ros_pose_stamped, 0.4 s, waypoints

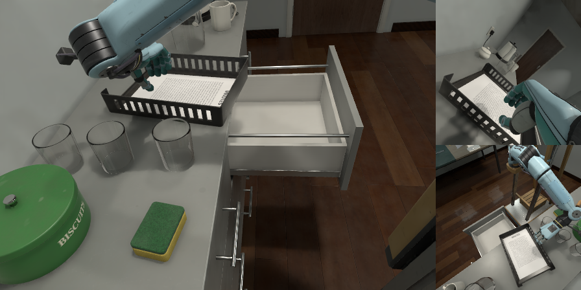R 553 656 943, 34 -5 -94, 94 -3 34, 28, tips 15 25 124, 21 69 126, 4 68 125, -13 69 122, -27 71 109. Camera -83 382 1299, 74 15 -66, 12 -99 -10
pose: {position: {x: 0.5532, y: 0.6556, z: 0.9434}, orientation: {x: 0.711, y: 0.681, z: 0.108, w: 0.136}}
gripper: {position: 0.0277}
thumb: {thumb_x: 0.0145, thumb_y: 0.0254, thumb_z: 0.1241}
index: {index_x: 0.0212, index_y: 0.0685, index_z: 0.1255}
middle: {middle_x: 0.0044, middle_y: 0.0679, middle_z: 0.1254}
ring: {ring_x: -0.0125, ring_y: 0.0691, ring_z: 0.1217}
little: {little_x: -0.0273, little_y: 0.0709, little_z: 0.1091}

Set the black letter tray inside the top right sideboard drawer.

pose: {position: {x: 0.5536, y: 0.6548, z: 0.8850}, orientation: {x: 0.711, y: 0.681, z: 0.108, w: 0.136}}
gripper: {position: 0.0258}
thumb: {thumb_x: 0.0147, thumb_y: 0.0262, thumb_z: 0.1241}
index: {index_x: 0.0212, index_y: 0.0665, index_z: 0.1255}
middle: {middle_x: 0.0044, middle_y: 0.0659, middle_z: 0.1254}
ring: {ring_x: -0.0125, ring_y: 0.0671, ring_z: 0.1217}
little: {little_x: -0.0273, little_y: 0.0689, little_z: 0.1091}
